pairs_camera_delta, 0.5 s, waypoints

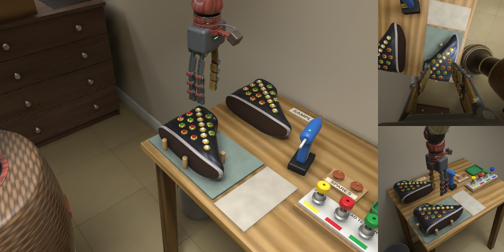R 43 -98 853, 1 78 63, -62 50 -61, 61. Camera 694, 0 -78 -63

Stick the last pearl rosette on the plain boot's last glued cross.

position x=+1 y=-3 z=+1 rotation rx=+0.3 ry=+0.0 rz=+0.0 grip=+67
